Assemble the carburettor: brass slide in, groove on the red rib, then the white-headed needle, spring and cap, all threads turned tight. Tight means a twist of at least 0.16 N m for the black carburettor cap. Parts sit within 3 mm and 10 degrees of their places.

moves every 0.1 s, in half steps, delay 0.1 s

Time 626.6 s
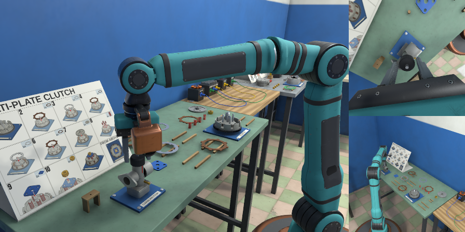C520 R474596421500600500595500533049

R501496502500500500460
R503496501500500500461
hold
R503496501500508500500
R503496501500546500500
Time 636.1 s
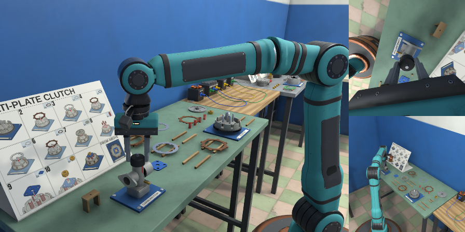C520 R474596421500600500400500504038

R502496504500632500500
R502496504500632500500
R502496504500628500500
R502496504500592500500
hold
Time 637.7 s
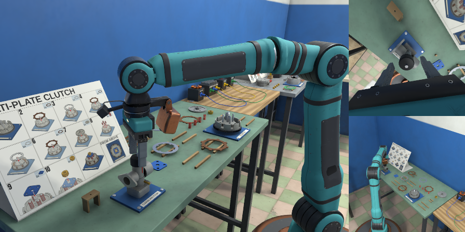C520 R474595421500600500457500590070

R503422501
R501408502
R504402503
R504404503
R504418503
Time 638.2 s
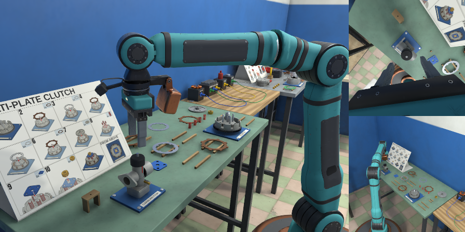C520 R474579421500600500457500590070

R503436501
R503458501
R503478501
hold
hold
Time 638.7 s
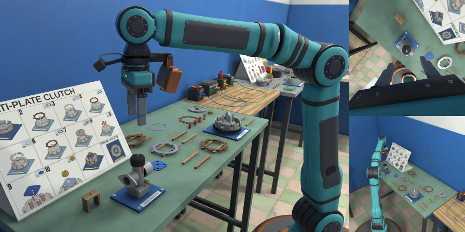C520 R474566421500600500457500590070

hold
hold
hold
hold
hold
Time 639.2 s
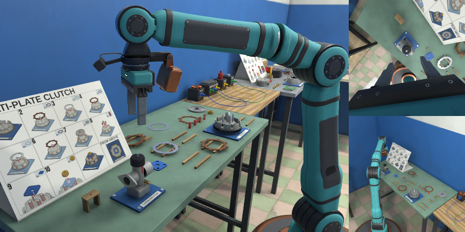C520 R474566421500600500457500590070

hold
hold
hold
hold
hold
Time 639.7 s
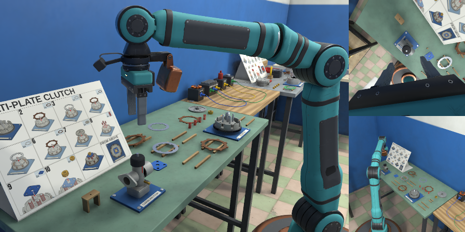C520 R474566421500600500457500590070

done
